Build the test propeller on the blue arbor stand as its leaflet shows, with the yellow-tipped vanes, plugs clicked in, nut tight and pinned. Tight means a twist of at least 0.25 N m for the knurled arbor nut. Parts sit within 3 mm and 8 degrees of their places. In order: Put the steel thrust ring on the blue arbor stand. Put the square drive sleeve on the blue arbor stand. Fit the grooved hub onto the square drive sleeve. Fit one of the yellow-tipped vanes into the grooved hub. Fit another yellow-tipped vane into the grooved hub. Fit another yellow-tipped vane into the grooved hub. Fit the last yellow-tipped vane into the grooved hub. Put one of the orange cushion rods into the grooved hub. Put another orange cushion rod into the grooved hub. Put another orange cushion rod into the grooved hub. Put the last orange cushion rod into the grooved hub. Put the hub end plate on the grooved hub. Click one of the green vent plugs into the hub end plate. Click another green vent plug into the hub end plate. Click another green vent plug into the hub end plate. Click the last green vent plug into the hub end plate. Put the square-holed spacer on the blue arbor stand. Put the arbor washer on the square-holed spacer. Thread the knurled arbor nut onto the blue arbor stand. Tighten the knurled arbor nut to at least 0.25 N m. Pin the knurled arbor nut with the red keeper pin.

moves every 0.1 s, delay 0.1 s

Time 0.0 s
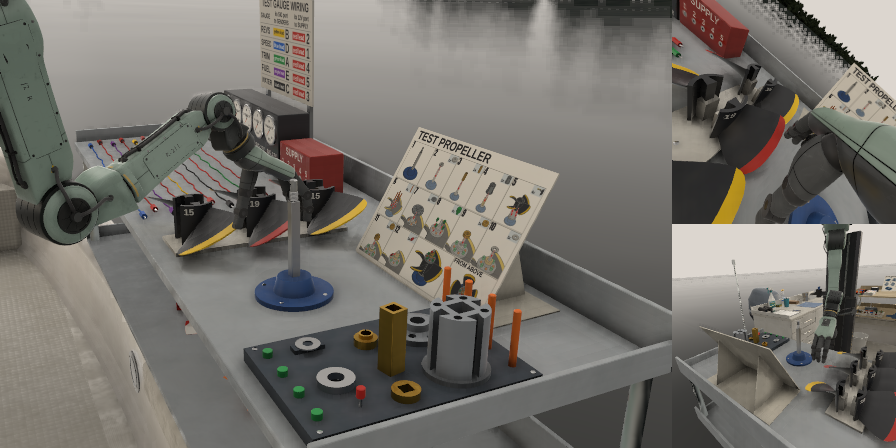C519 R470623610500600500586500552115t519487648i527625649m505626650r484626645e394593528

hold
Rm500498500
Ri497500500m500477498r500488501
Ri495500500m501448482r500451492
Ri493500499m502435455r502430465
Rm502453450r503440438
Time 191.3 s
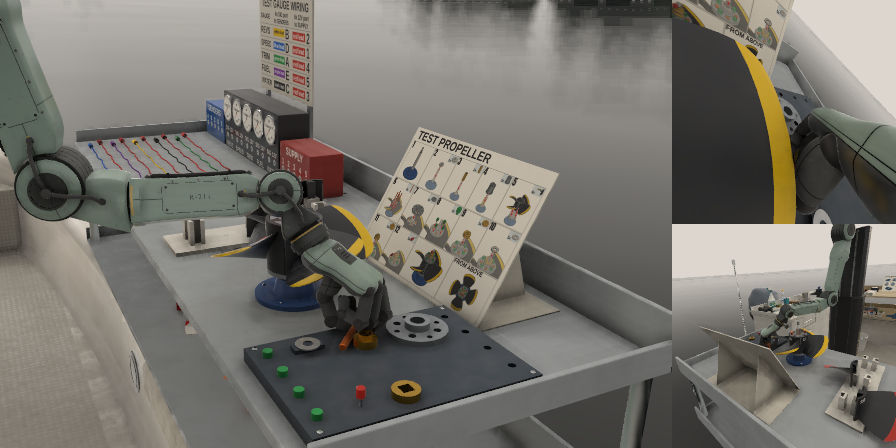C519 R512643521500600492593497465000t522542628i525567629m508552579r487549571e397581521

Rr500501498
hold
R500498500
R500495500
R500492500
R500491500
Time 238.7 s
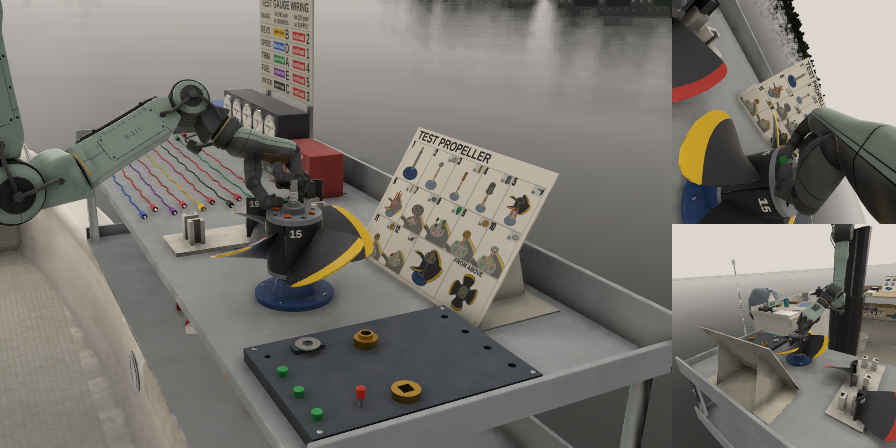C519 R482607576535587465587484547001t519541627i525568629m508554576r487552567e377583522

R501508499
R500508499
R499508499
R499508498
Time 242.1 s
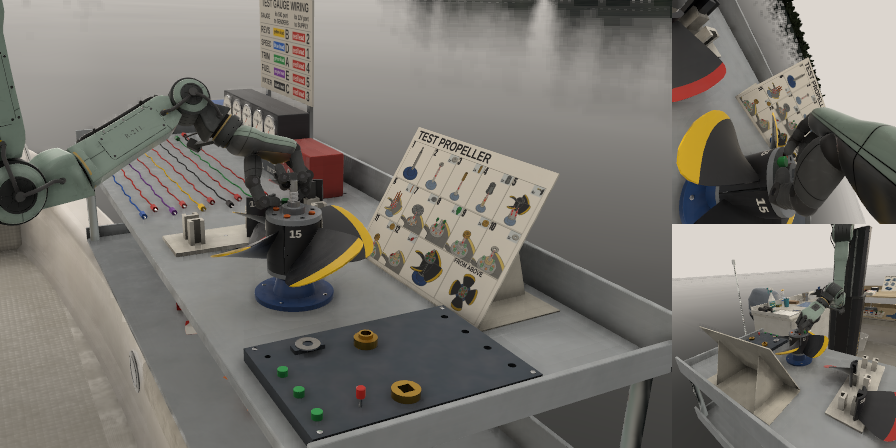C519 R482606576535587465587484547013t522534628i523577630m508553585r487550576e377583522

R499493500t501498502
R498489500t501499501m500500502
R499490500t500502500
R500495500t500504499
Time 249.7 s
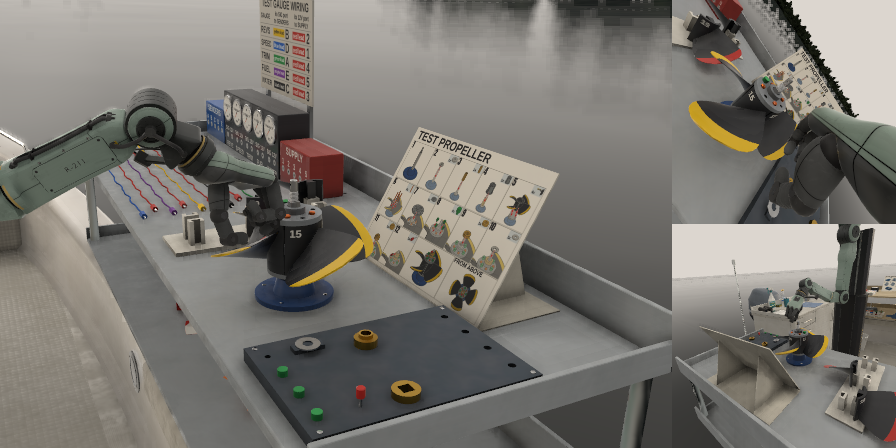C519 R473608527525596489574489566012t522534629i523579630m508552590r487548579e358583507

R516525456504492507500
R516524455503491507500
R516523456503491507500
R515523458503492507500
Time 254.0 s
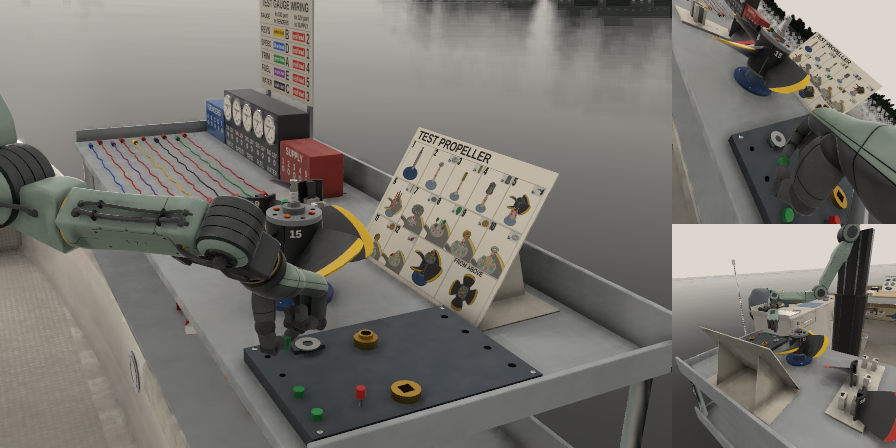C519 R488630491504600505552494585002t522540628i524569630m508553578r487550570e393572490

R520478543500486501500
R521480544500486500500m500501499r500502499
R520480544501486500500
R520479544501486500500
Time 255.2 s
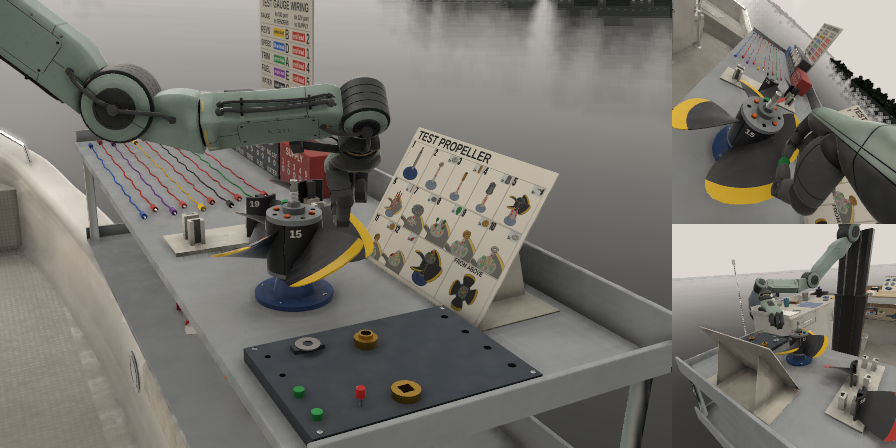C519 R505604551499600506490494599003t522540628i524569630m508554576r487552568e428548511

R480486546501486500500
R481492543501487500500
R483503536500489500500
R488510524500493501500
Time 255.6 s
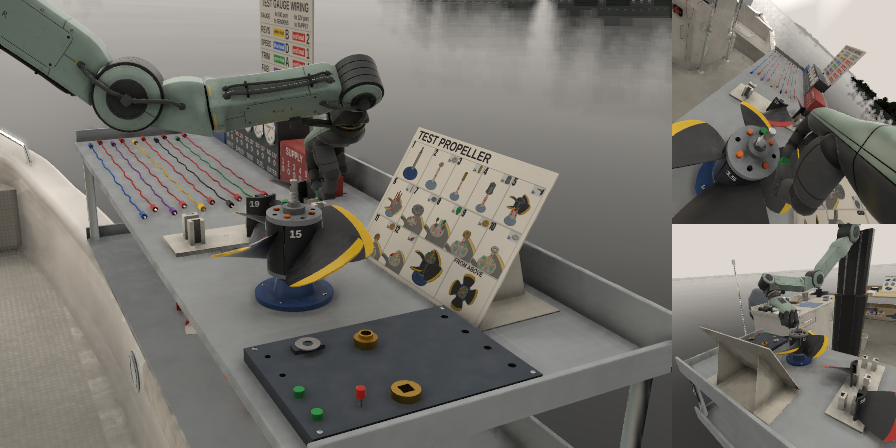C519 R497600570499600505470495595003t522540628i524569630m508554576r487552568e428546522

R495513511501497501500
R499510502
R500505499
hold
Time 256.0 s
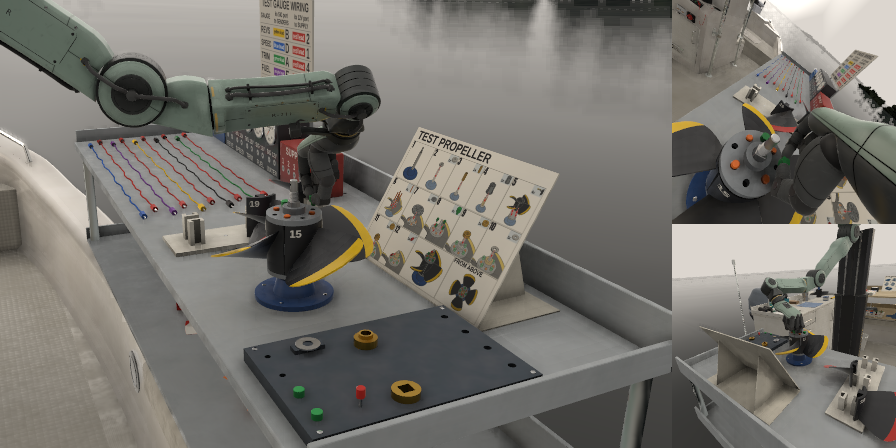C519 R494604575497600506465494594003t522540628i524569630m508554576r487552568e428545525

hold
hold
hold
hold
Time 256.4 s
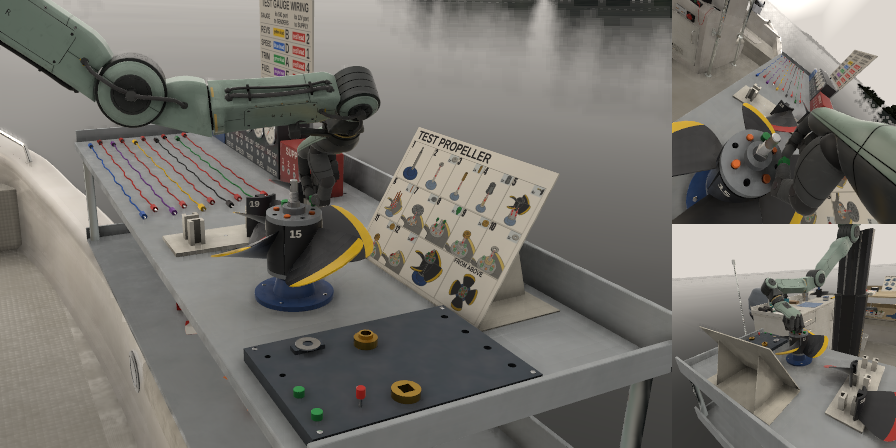C519 R494604575498600506466494594003t522540628i524569630m508554576r487552568e428545525

R500502499
R499503498499500500500
R499504499
R500504500
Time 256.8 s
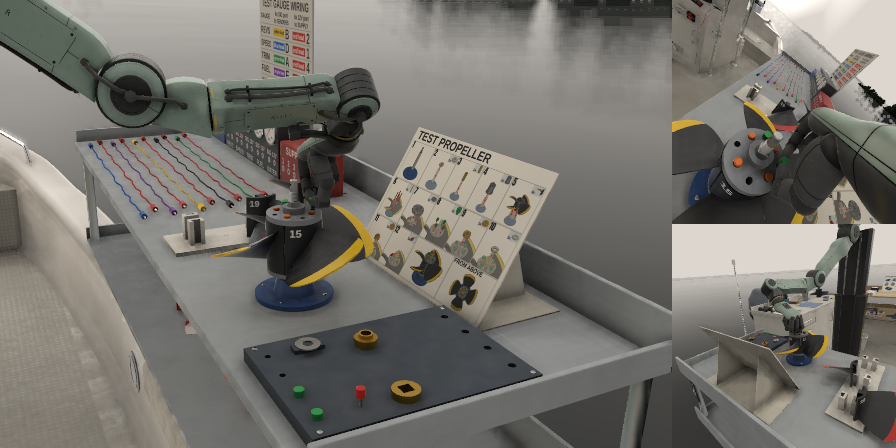C519 R494605574498600505466494594003t522540628i524569630m508554576r487552568e428546525

hold
hold
hold
hold
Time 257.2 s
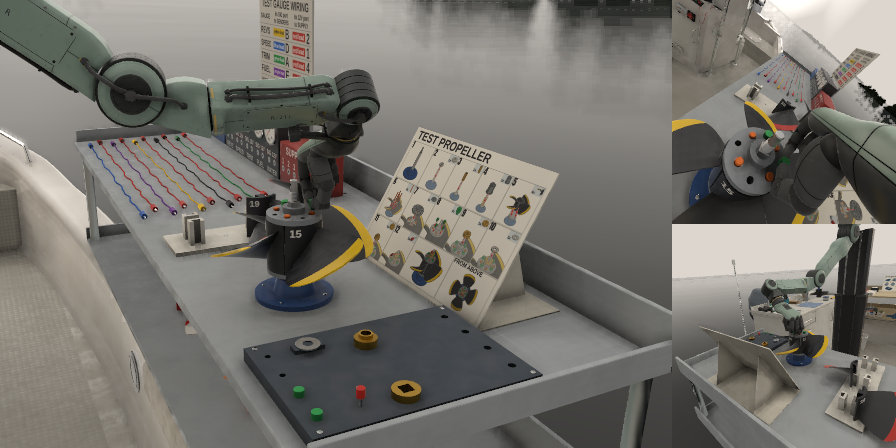C519 R494606574498600505466495594003t523540628i524569630m508554576r487552568e428545525

hold
R500504500t501513494i502487493m500499501r500499501
R499506500t502520490i504481489
R499508500
R499510500t503520490i504480489m500500499r500500499
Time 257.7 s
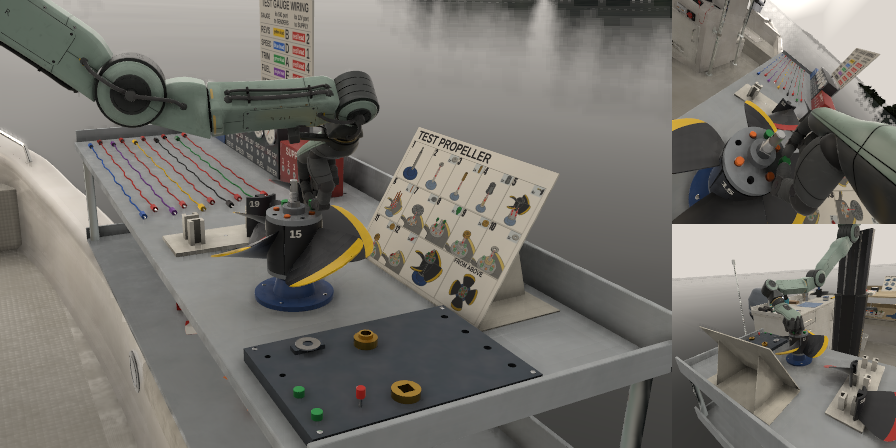C519 R494607575498600505466495594001t522541627i524569630m508553577r487551568e428545525

R500511499t503519492
R500512499
hold
R499510500
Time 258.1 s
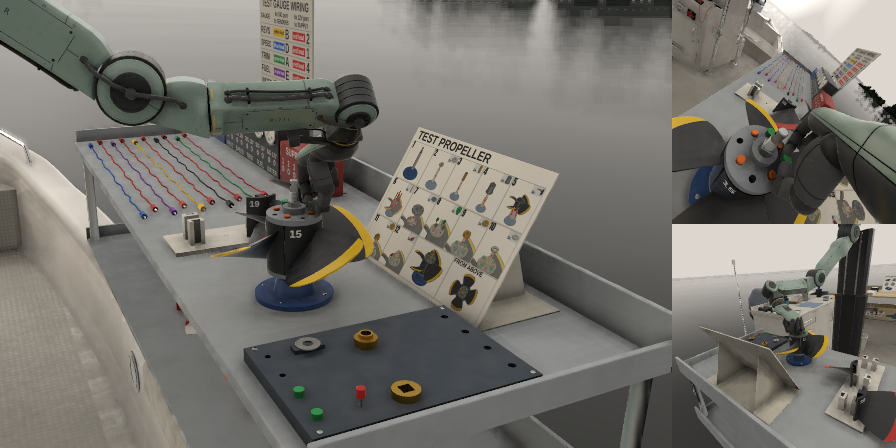C519 R494608574498600505466494594000t522542625i525569630m508554576r487551567e428545525

hold
hold
R500510499501500501500
R500510498503500502500
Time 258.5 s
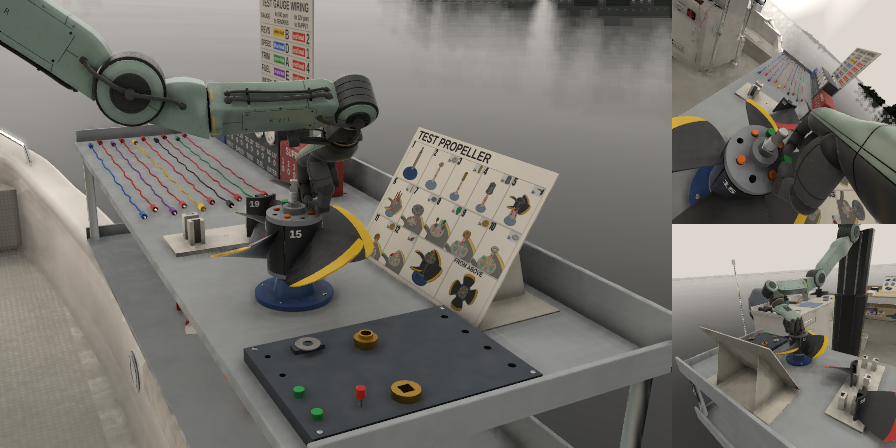C519 R494608574498600505466494594000t522542625i525569630m508554576r487551567e428545525

R500510498504500502500
R500510498504500502500
R500510498
R500510499501500501500
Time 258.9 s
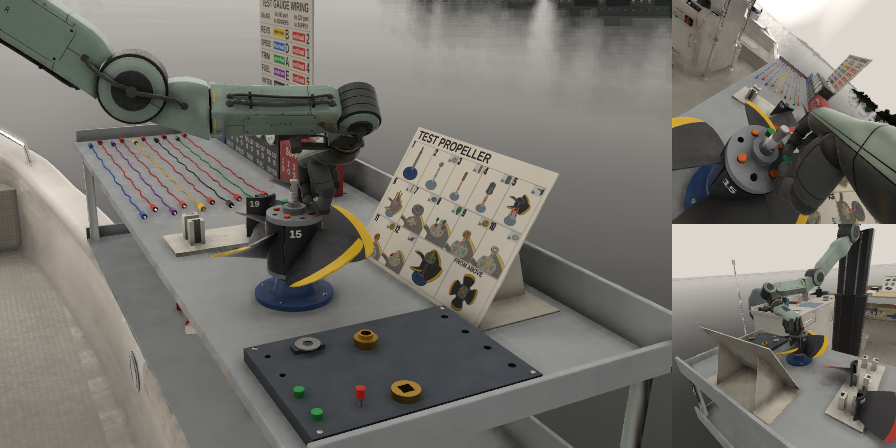C519 R494608574496599511466488593000t522542625i525569630m508554576r487551567e429544524

hold
hold
R500507499
R501504500
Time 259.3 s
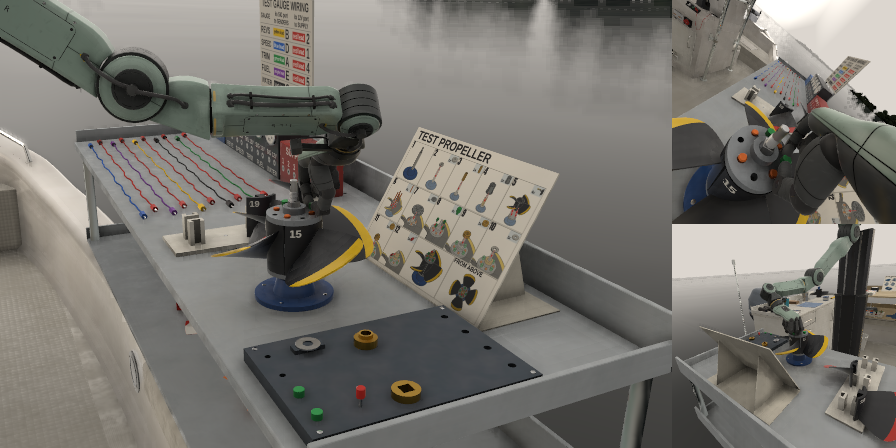C519 R494608574495599512466487593000t522542625i525569630m508554576r487551567e430543524

R501502501
R501500501
R501500500
hold
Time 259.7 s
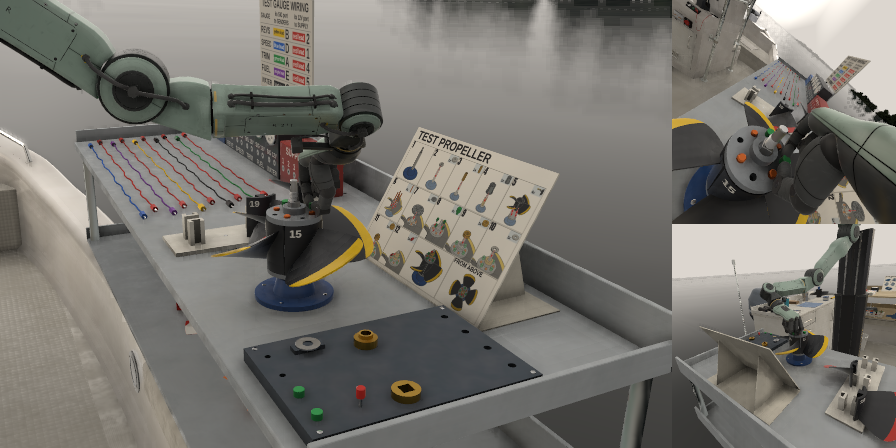C519 R494608574495599511466488593000t522542627i525569631m508554576r487551567e429544524

hold
Rt501510496i502489494
Rt500500499i500499500
Rt500499500i499500500
Ri499500500
Rt500499500i500500499
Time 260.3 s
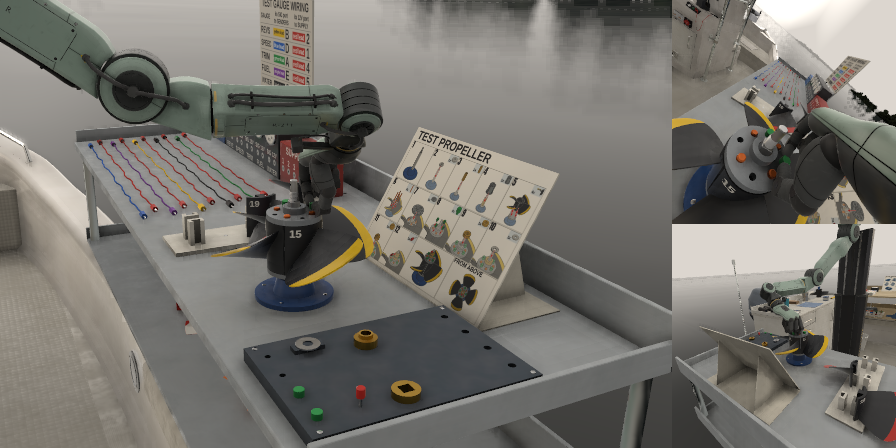C519 R494608574495599512466487593003t522540627i524571631m508554576r487551567e429544524

Ri501501500
Rt500495501i500505499m500500501r500500501
Rt500494502i499507499m500499506r500498506
Rt500493502m500499507
Rt500494502i499502500m500500507r500499506
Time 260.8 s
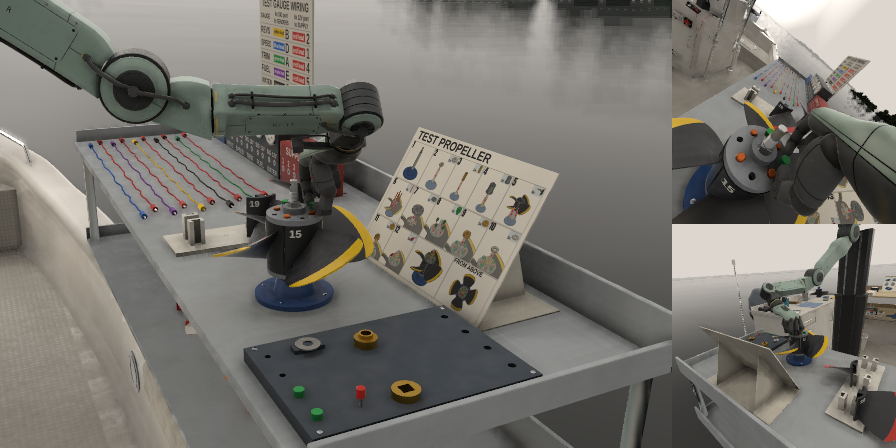C519 R495608574495599512466488593009t522537627i524577630m508553579r487550571e429544524

R500501500t500495503i500499501m500500507r500499506
R500500500m500500506r500499506
R500496499t500496502i500499500m500500505
R500490499t500497502
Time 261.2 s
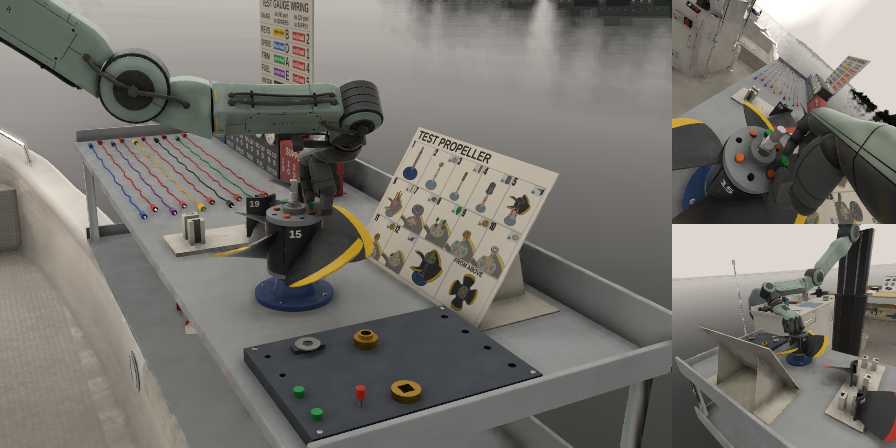C519 R495607574495599511466488593013t522533629i524577631m508552588r487548578e429544524

R500488499t500501500
R500492500t500504499
R500497500t500505499
hold
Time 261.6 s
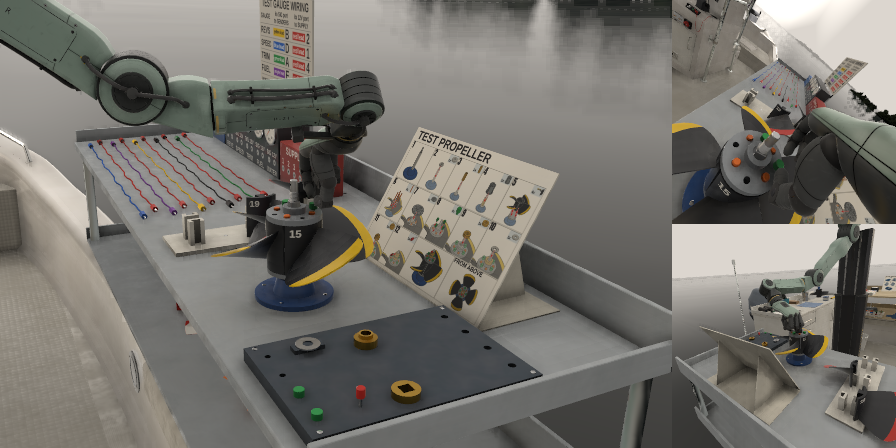C519 R495603574495599512466488593012t522533629i523577631m508553589r487548579e429544523

hold
hold
Rt500501500i500497500
Rt500503500i501495500
hold
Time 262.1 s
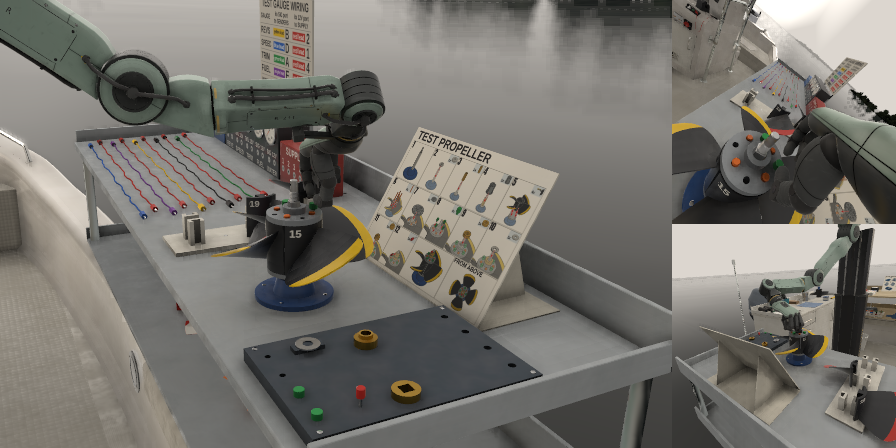C519 R495603574495599512466487593009t522536629i523576631m508553589r487548579e429544523

Rt500503500i501495500
Ri500495500
Rt500502500
Rt500503500i500498500
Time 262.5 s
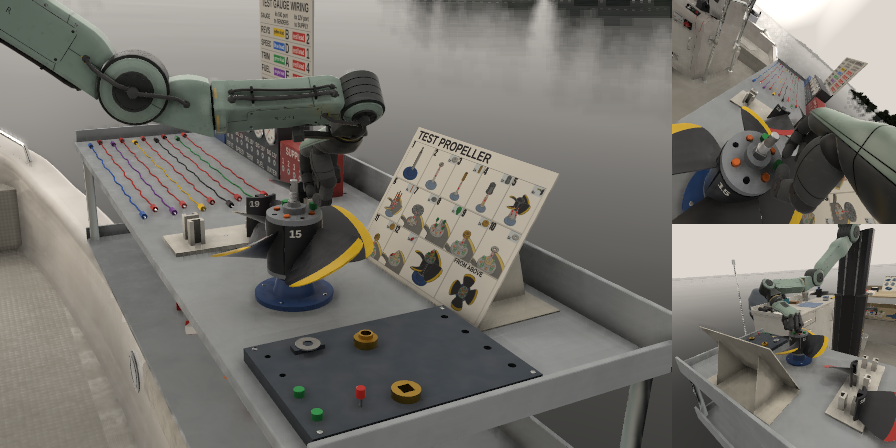C519 R495603574495599512466487593003t522539629i524570631m508553589r487548579e429544523

Rt500504500
Rt500501499i500498499
Rt500504497i501495497m500500498r500500498
R500501500t500502500i500501500m500500501r500500501
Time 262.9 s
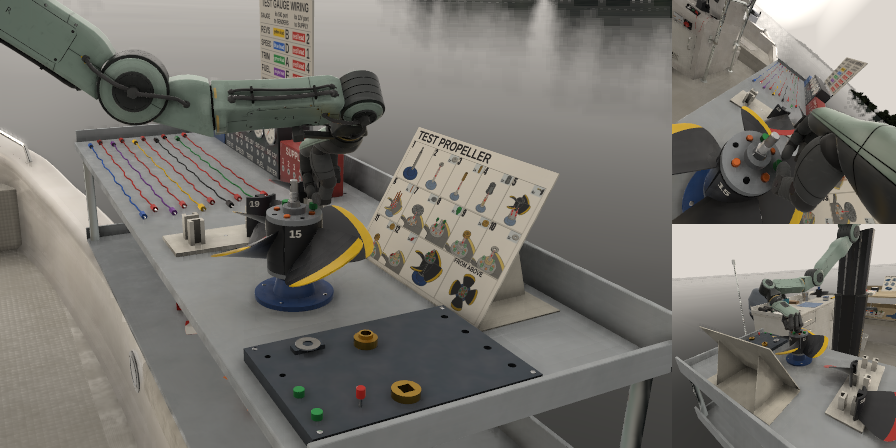C519 R495603574495599512466487593000t522543629i524568631m508553589r487548579e429544523

R499503500t500503499i500499499m500500499r499500500
R499505500t500500501i500503501m500500501r500500501
R500507501i500501501
R500506501m500500501
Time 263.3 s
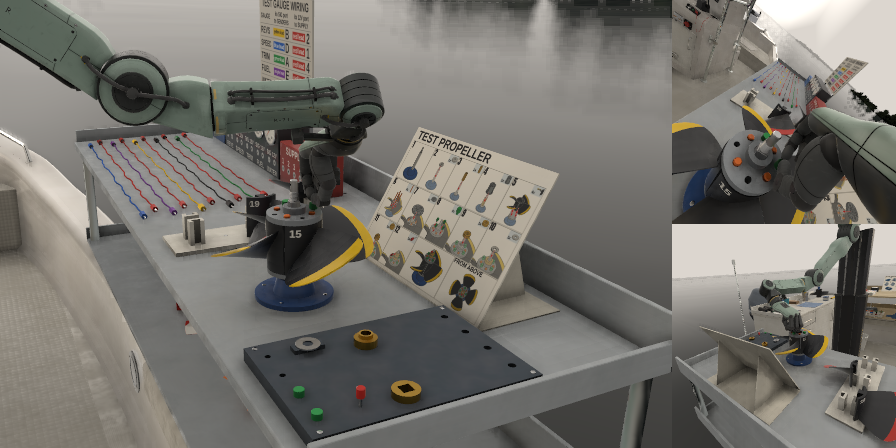C519 R494604574495599512466487593000t522545628i525567629m508553589r486548579e429544523

R500507501
R500508501t499499502
Ri499501501
Rt499498502
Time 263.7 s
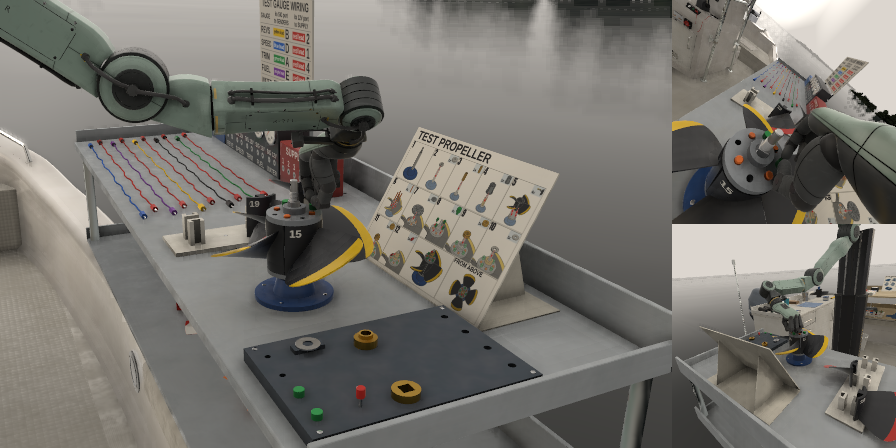C519 R495605574495599512466487593000t523545627i525568630m508553590r487548579e430543524

Rt499498503
Ri499501502
hold
R500505501t499492503i499507502
R501503501t499487503i498512501
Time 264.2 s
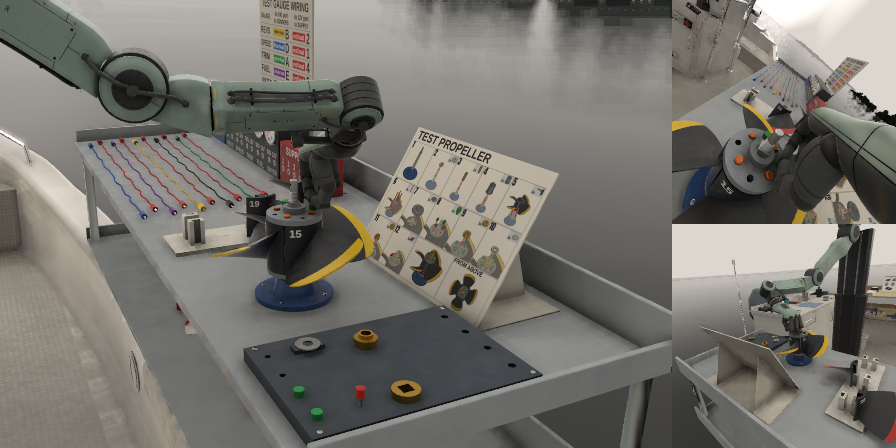C519 R495605574495599512466487593000t523546628i525568630m508553590r487548579e429543524

R501501500t499484503i497514501
R501499499t499484504i499506500
R500497499t500492501i500500499
R500492500t500502498
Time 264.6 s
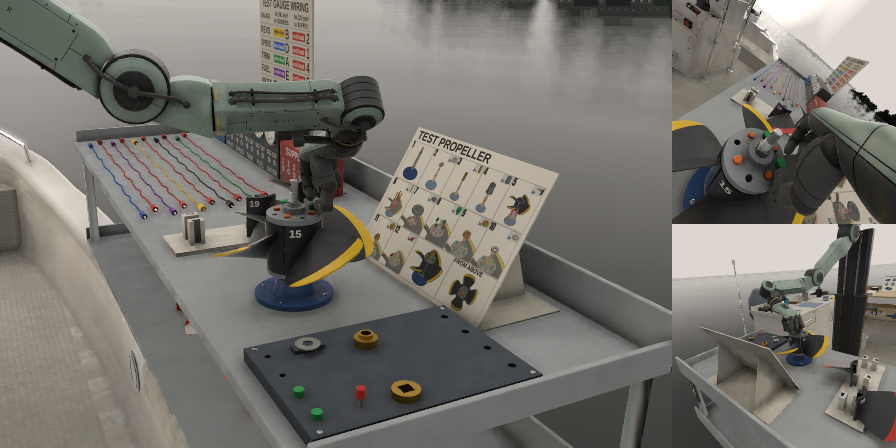C519 R495605574495599511466488593017t522531631i523581631m508553590r487548579e429544523

R499486500t500506498
R500478500i500499500
R500472500i500499500
R500471500
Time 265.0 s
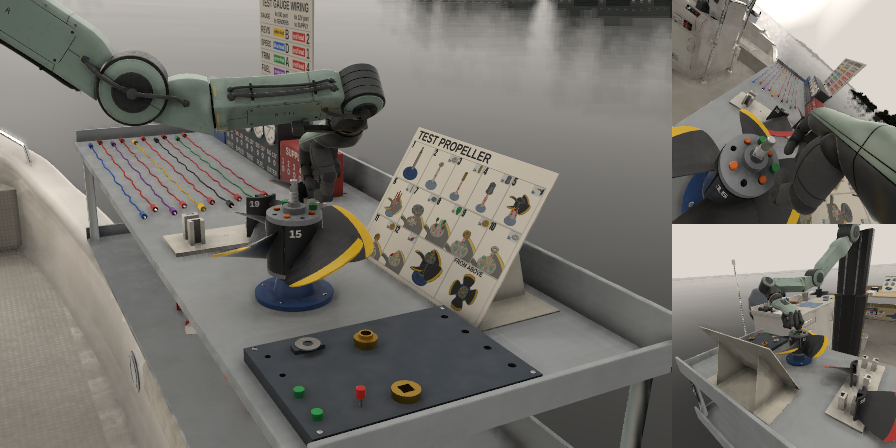C519 R495599574495599512466488593013t522534629i523579630m508553590r487548579e429544523

R500475500
R500483500
R500491501
R500497501
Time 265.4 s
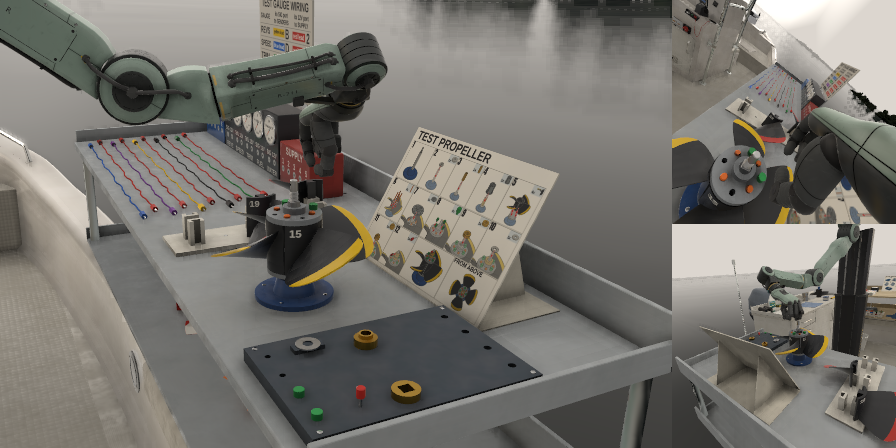C519 R495588574495599512466488593012t522535629i523578630m508553590r487548579e429544523

hold
hold
B496500500
B486500500
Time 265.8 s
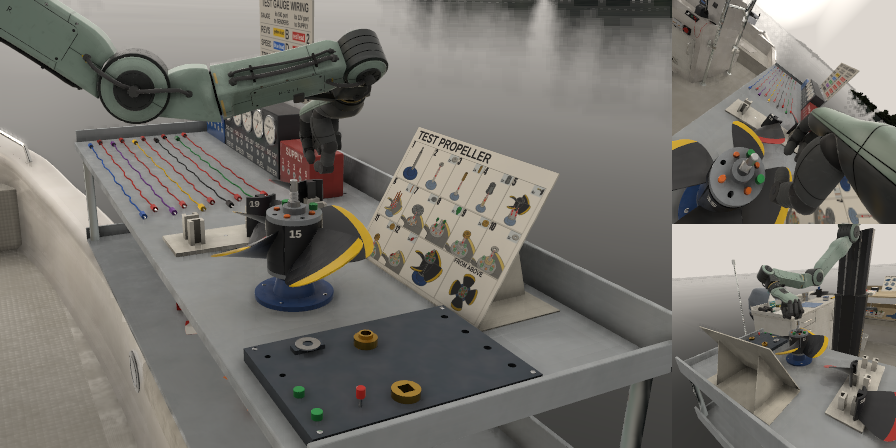C519 R495588574495599512466487593012t522535629i523578630m508553590r487548579e429544523

B472500500
B460500500
B454500500
B454500501
